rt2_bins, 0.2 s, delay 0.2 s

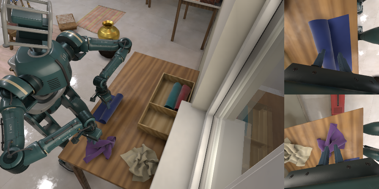R 409 -191 149, 0 0 -100, -100 0 0, 16. L 320 100 60, 12 0 -99, -90 43 -11, 40. Base. Camera 780 -563 1102, -21 62 -76, 92 39 6

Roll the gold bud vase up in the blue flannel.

0 128 128 128 128 128 128 218 123 128 128 128 128 128 162 128 128 128
